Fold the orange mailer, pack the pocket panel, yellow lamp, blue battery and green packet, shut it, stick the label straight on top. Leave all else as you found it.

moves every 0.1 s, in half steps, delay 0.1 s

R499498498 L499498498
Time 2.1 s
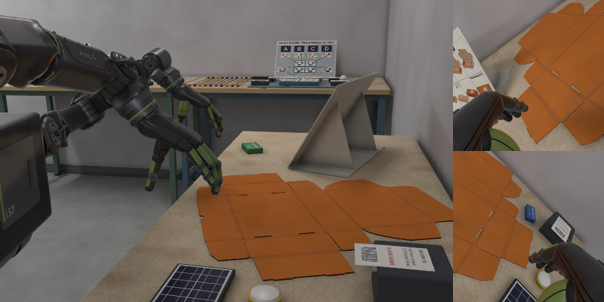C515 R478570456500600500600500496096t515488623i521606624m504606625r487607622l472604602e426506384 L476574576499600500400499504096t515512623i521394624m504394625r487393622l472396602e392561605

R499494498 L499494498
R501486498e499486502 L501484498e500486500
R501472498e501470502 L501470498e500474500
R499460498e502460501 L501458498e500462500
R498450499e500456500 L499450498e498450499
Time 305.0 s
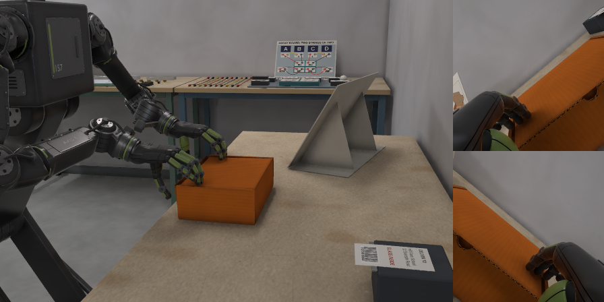C515 R470592520546588494588453489074t515503624i521590625m504593625r487592621l472593608e390563457 L482592569544589485417546530075t515498624i521409626m504408625r487408622l472407608e423564659

R501482494499496504500t500512500i500487500m500487500r500487500l501489501e512486487 L503478504500504502500t500488500i500510500m500512501r500511500l500511501
R503444483499492506500i500487500m500488500e520464469 L511438512503508504500
R510418467500486508500t499511500i500488500m500488500r500488500l500487500 L523418526505514507500t500489500i500510500m500512500r500511500l500513500
R515420450499478515500t499510500m500493500l499495500 L536422540509522513500t500490500i500511500m500507500r500510500l500505500
R519430439498470519500i500495500r500495500l500494500 L544432546511528514500t500492500i500505500m500505500r500505500l500506500
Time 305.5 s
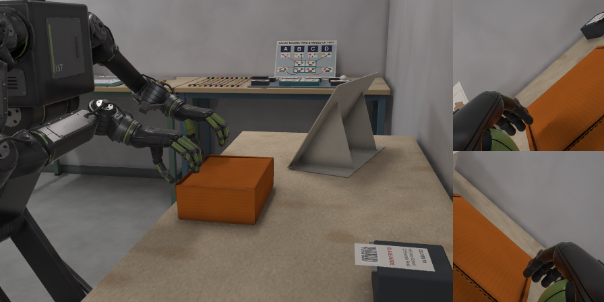C515 R472581515542591496591458496048t515515625i521577625m504578625r487579621l473579609e393556451 L486580573538591484418542538050t515486625i521420626m504421625r487420622l472421609e429557664

R518436435498468519500t500502500i500496500m500495500r500495500 L547436550511530514500t500498500i500506500m500505500r500505500
R516438436500470518500i500499500m500499500l500497500 L547438550509530516500t500497500
R518438435500472518500t501506499i500496500m500497500 L547440550509530517500t500495499i500506499
R518440435500470518500t500501500i501500500m499500500 L547440552509528516500t500498500i500501500
R518440435500470518500t501507499i500496500m500497500 L549440552509528516500
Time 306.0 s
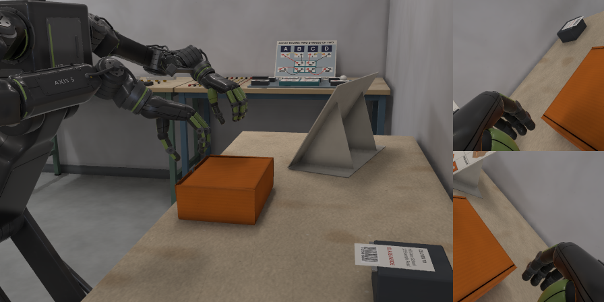C515 R477564497525597503594475523036t515522624i521571625m504573625r487573621l473575609e389529435 L499564587521597486427525564034t515478624i521429625m504427625r487427622l472425609e437530677

R513452451501478514500t500499500i500501500m500499500 L536452538507524513500i500498500
R504474479502488508500 L513476516
R497494496 L498494502
hold
hold
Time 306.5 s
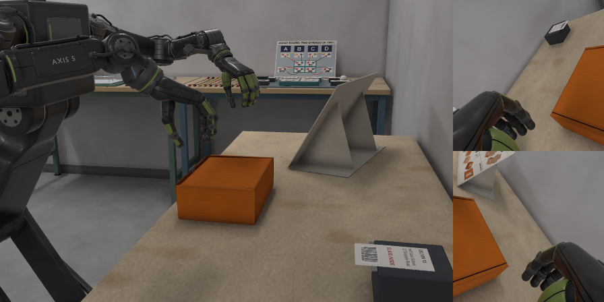C515 R479557489516599506592483536035t515522624i521572625m504572625r487573621l472575609e388519432 L505556593512599487435517574036t515479625i521428625m504427625r487427622l472425609e439522678

hold
R458510494499500504500 L459508520503498504500
R420520487496498509500 L421518542505498507500
R401520485496496509500 L403520554507498507500
R401518485496496509500 L402520552510498508500
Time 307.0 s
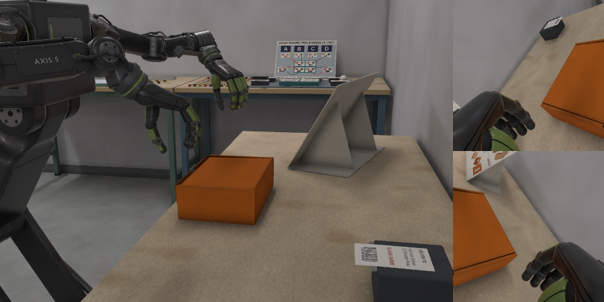C515 R469560487512599505592487537035t515522624i521572625m504572625r487573621l472575609e381517430 L494559599509599490434513574036t515479625i521427625m504427625r487427622l472425609e433519683

R405522484496498511500 L406522551510496508500
R409524483496498513500 L410524550508496509500
R409524483496496513500 L412524550508498511500
R413520484496496511500 L415520545508498509500
R446510492497498507500 L447510529505498505500
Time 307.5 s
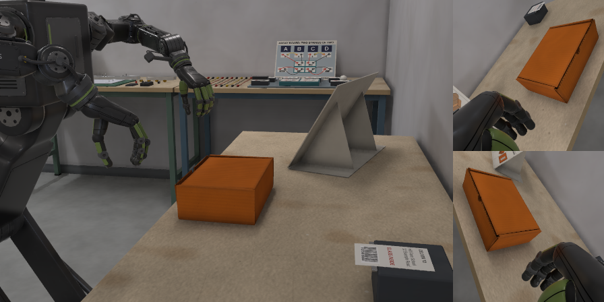C515 R442566482502600501592498540035t515522624i521572625m504572625r487573621l472575609e359503430 L469565613502600499431502572036t515479625i521427625m504427625r487427622l472425609e412503693

R481502498 L480504510
hold
hold
hold
hold
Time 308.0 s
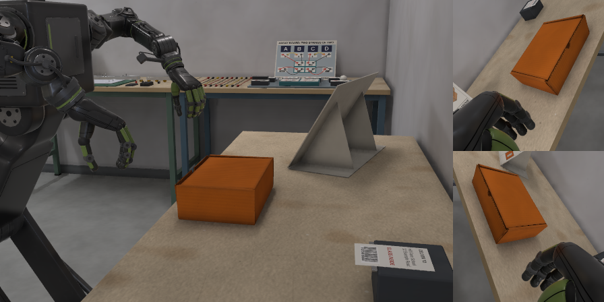C515 R438567481500600500591500541035t515522624i521572625m504572625r487573621l473575609e354498431 L464566616500600500430500572036t515479625i521427625m504427625r487427622l472425609e406497694

hold
L500498500
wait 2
R500500500
L500498500
B502498505
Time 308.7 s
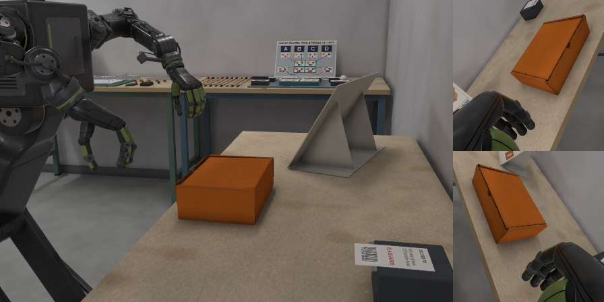C515 R438567481500600500591500541035t515522624i521572625m504572625r487573621l473575609e354498431 L464566616500600500430500572036t515479625i521427625m504427625r487427622l472425609e406497694

B510494519
B519488537
B527484551
L509500493 B530482556
B529483553
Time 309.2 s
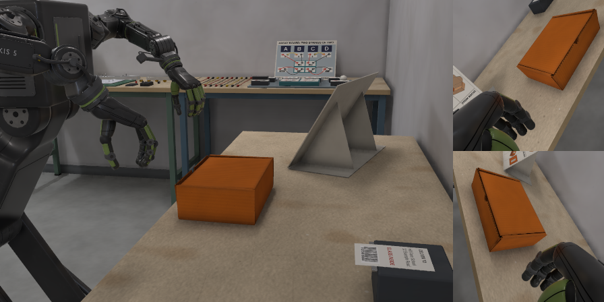C515 R451566483501600500587499549035t515522624i521572625m504572625r487573621l473575609e374499424 L464566620500600500423500564036t515479625i521427625m504427625r487427622l472425609e400498691

B523486543
B513492526
hold
hold
hold
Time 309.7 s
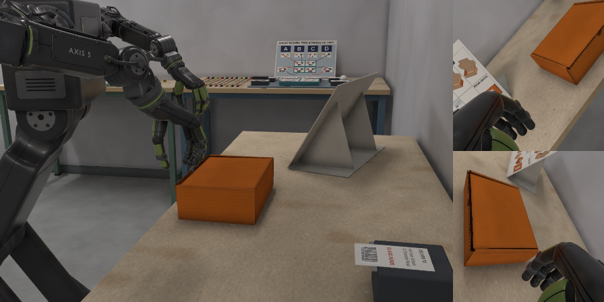C515 R472567485500600501580500560035t515522624i521572625m504572625r487573621l473575609e401498418 L467566623500600500416500554036t515479625i521427625m504427625r487427622l472425609e391497685

hold
hold
hold
hold
hold
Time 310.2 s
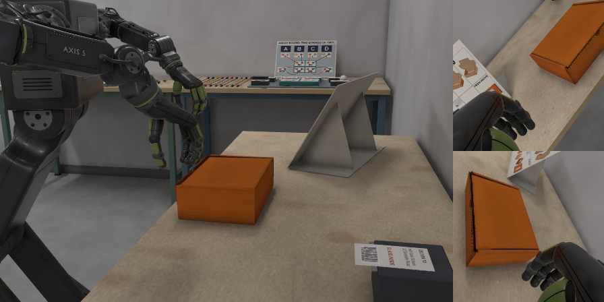C515 R470567486500600500580500560035t515522624i521572625m504572625r487573621l473575609e400498418 L466566623500600500416500554036t515479625i521427625m504427625r487427622l472425609e391497686

hold
R531494475502512490500
R568490448505524480500
R580488437505528476500
R578486439505528476500
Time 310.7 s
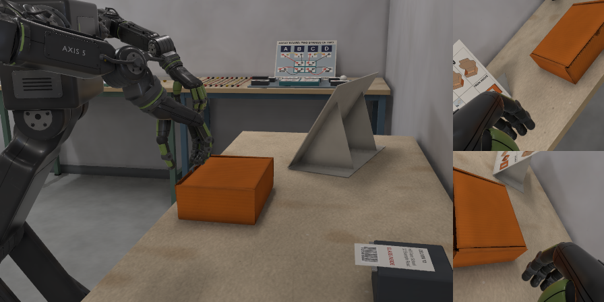C515 R478566480507600502585493553035t515522624i521572625m504572625r487573621l473575609e399498418 L466566623500600500416500554036t515479625i521427625m504427625r487427622l472425609e391497685

R578486439505528476500
R578488441505526476500
R578490441505528476500
R578494441505528476500
R580500441503528474500
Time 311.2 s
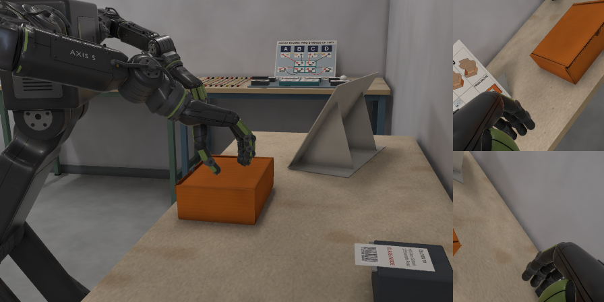C515 R500563464529596502592472529035t515522624i521572625m504572625r487573621l473575609e402501418 L466566623500600500416500554036t515479625i521427625m504427625r487427622l472425609e391497685

R580506441503528474500
R580510441505528476500
R580512441505528476500
R578514443505528474500
R578516443505528474500
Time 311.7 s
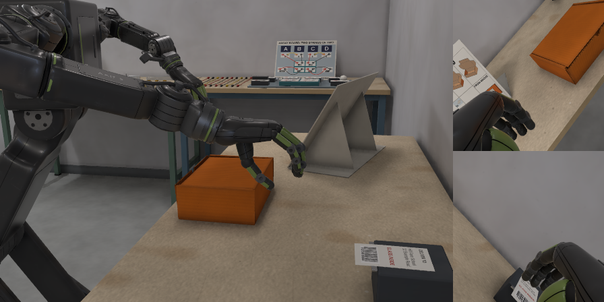C515 R523566447548587495588452504035t515522624i521572625m504572625r487573621l473575609e412509419 L466566623500600500416500554036t515479625i521427625m504427625r487427622l472425609e391497685

R578516443505530476500
R574514446505528476500
R545508468503518484500
R514502488
hold
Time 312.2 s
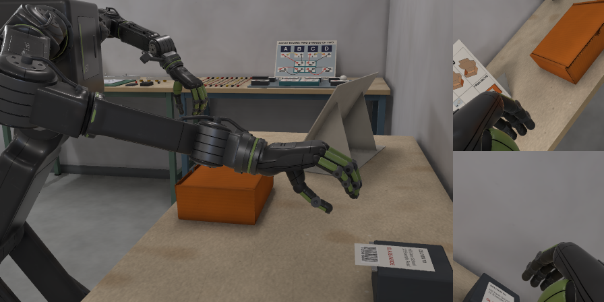C515 R542570433562577486575436483035t515522624i521572625m504572625r487573621l473575609e424523423 L466566623500600500416500554036t515479625i521427625m504427625r487427622l472425609e391497685

hold
hold
hold
R500496502
R500496502
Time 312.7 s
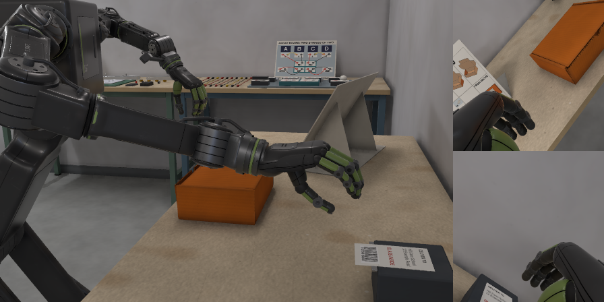C515 R542570433563577486575436483035t515522624i521572625m504572625r487573621l473575609e424523424 L466566623500600500416500554036t515479625i521427625m504427625r487427622l472425609e391497685

hold
hold
R492522498496500488500
R486548498493498476500e492540510
R480562499493498472500
